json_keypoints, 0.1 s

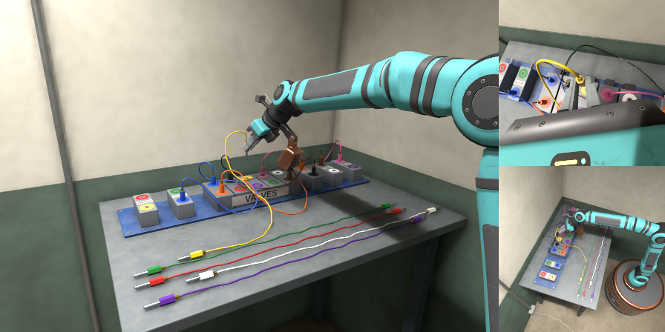R 899 4 168, 63 26 -73, 38 -93 0, 14. Base. Camera 8 513 452, 82 -47 -32, -50 -87 0
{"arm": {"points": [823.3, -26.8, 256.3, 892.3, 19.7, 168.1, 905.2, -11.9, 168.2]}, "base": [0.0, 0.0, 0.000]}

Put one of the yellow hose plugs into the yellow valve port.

{"arm": {"points": [822.4, -26.6, 221.7, 894.2, 13.0, 133.5, 901.8, -5.6, 133.6]}, "base": [0.0, 0.1, 0.000]}
